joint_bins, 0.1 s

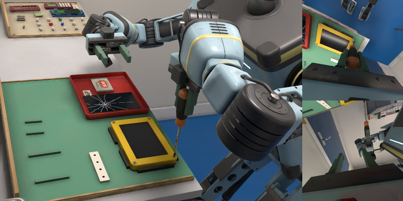R joints 54 53 -23 116 -42 57 -65, 430 -149 215, -2 100 0, -100 -2 1, 56. L joints 129 28 -79 130 107 -95 -63, 323 74 192, -1 -1 -100, -22 98 -1, 29. Torso joints 388. Base. Camera 758 813 708, -36 -78 -52, -93 35 13

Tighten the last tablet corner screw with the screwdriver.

128 128 128 128 128 128 128 130 126 128 130 127 128 126 112 0 128 128 128 128
